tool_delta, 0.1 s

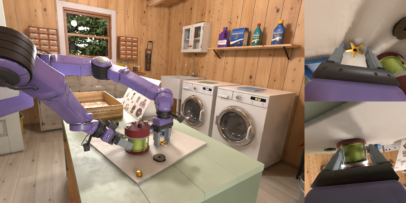R -102 342 681, 70 56 44, -53 0 85, 80. L 60 373 751, 0 100 0, -70 0 -71, 64. Base. Camera 394, 1 23 97, 100 -4 0

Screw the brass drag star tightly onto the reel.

R500500500500500500490 L500500500500500500460 B500500500
